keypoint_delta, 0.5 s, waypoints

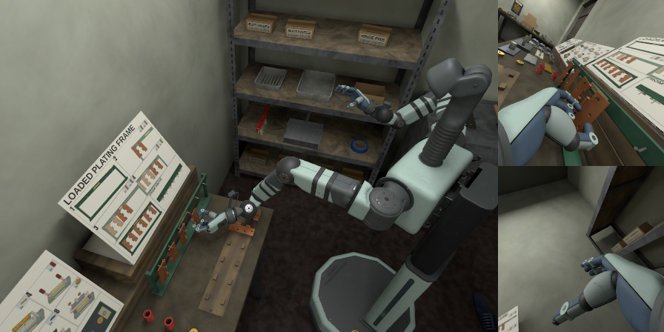R 389 768 1116, -92 -17 -35, -27 -37 89, 81, tips 13 -10 103, 18 89 104, 3 90 105, -11 90 102. L -205 999 673, -95 7 30, 30 -4 95, 16, tips 14 -19 91, 15 -58 92, 5 -36 56, -8 -35 50. Base. Camera 1103, 0 73 69, 100 1 0

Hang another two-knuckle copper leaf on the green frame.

R500500500500500500500500500 L484507504495496487504495515t500497499i501504499m500500500r500500500 B500500500
